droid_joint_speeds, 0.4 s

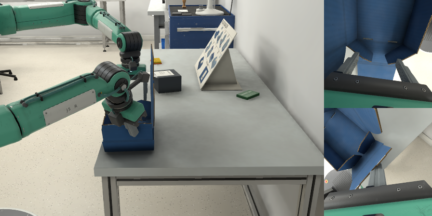R joints 66 47 -63 94 86 -74 -12, 665 -214 893, 20 43 -88, 81 -58 -10, 0. L joints 93 32 -102 90 93 -79 -32, 632 142 867, -1 0 -100, -100 0 1, 90. Torso joints 570. Base. Camera 750 -1179 1349, 0 93 -37, 100 0 -1

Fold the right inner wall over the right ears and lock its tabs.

[0.16, -0.20, -0.14, 0.19, -0.50, -0.15, 1.42, 1.00, 0.00, 0.00, 0.00, 0.00, 0.00, 0.00, 0.00, 0.18, 0.001, 0.000, 0.000, 0.000]
